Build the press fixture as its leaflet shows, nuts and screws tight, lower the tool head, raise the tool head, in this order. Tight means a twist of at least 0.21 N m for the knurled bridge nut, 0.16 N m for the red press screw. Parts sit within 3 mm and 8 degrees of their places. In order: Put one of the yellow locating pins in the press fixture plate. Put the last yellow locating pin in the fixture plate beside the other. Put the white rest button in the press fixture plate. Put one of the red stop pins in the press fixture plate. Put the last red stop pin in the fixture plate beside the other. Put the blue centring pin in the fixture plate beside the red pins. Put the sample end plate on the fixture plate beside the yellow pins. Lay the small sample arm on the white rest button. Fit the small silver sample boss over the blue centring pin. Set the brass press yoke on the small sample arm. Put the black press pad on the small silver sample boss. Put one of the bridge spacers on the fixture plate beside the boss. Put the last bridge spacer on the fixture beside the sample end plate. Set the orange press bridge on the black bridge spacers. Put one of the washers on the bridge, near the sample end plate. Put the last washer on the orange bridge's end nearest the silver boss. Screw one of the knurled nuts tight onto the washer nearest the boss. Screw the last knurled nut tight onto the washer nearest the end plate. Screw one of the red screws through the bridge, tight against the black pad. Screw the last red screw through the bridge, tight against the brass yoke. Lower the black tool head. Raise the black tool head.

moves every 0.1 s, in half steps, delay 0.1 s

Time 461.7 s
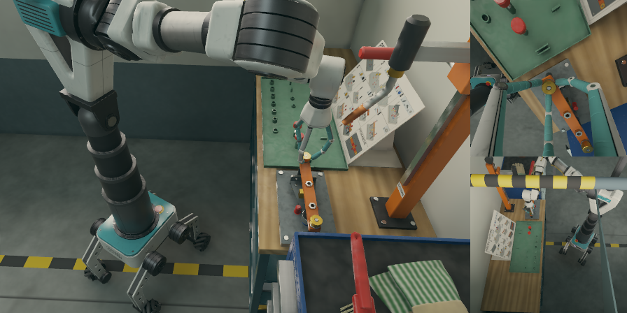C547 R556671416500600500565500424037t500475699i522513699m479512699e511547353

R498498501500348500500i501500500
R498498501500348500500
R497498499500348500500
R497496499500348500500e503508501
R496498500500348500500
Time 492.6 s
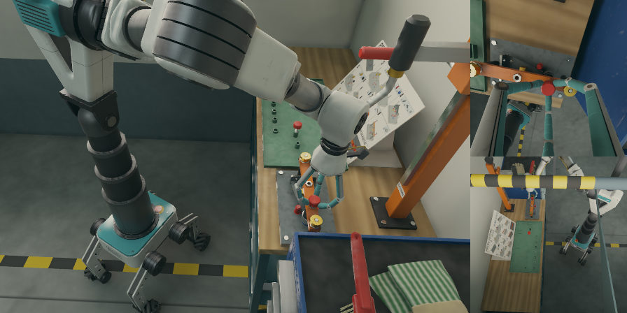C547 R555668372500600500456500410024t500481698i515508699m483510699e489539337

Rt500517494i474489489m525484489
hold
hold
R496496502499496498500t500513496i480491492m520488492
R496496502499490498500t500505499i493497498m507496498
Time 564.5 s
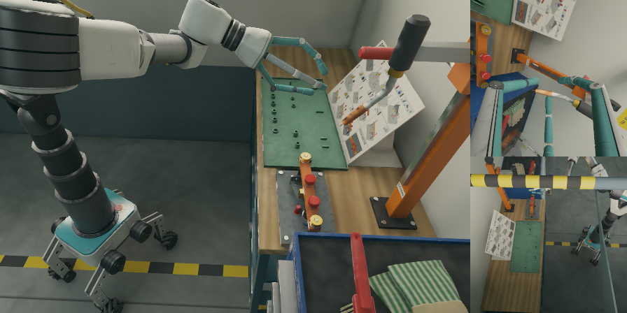C547 R550593404592537489535408484046t500470699i526514699m475515699e440542334

R545428516479484457500
R537440513483486464500
R528456511487488473500
R516472506491494482500
R506484504496496491500
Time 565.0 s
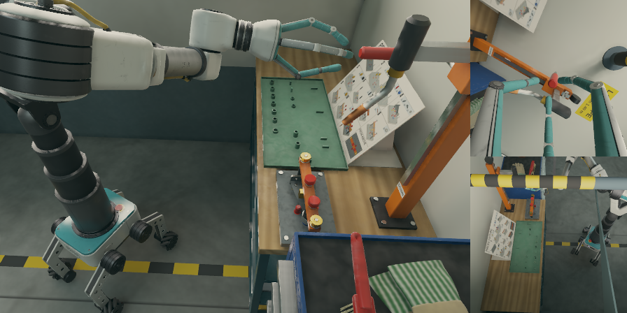C547 R559580406599511496511401499046t500470699i526514699m475515699e443544335

R501492502
hold
hold
hold
R513498500
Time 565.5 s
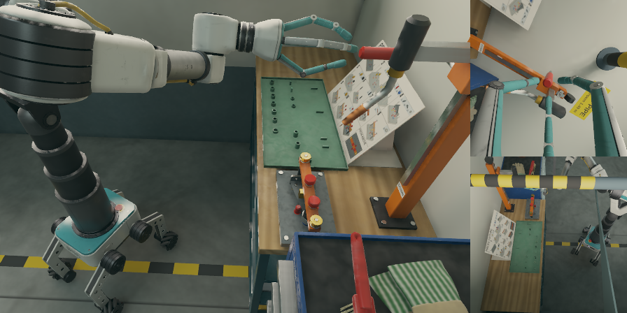C547 R559578407600509497509400500046t500470699i526514699m475515699e442544335

R529500500
R546500498
R555502498
R550500498
R541500498
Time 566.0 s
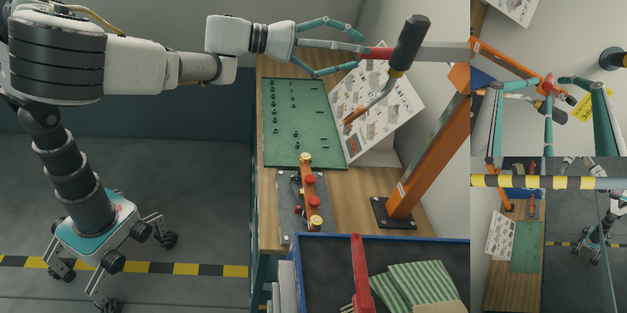C547 R568579406600509497509400500046t500470699i526514699m475515699e446546336

R524498500
hold
hold
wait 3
Rt500504500i496498500m504498500
hold
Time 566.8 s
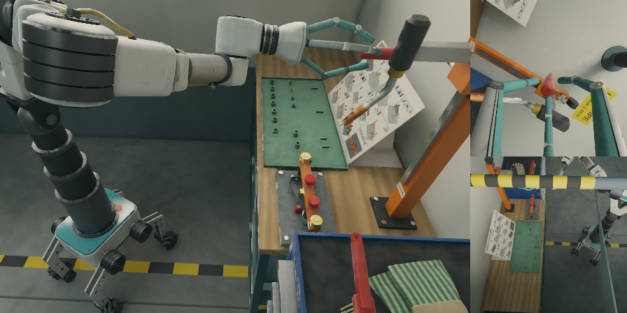C547 R572579406600509497509400500046t500470699i526514699m475515699e448547337

Rm504498500
Rt500503500i496498500m504498500
Rt500503500m504498500
Rt500503500i496498500m504498500
Rt500503500i497498500m504498500
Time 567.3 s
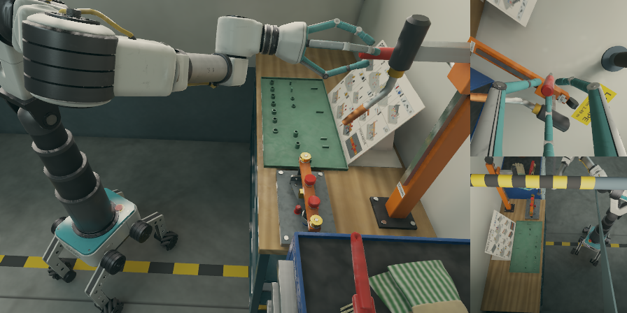C547 R572579406600509497509400500032t500477699i519511699m481511699e448547337

Rt500503500i497498500m504497500
Rt500503500i497498500m504497500
Rt500503500i497498500m504497500
Rt500503501i497498501m499500500
Rt500499501i496498501
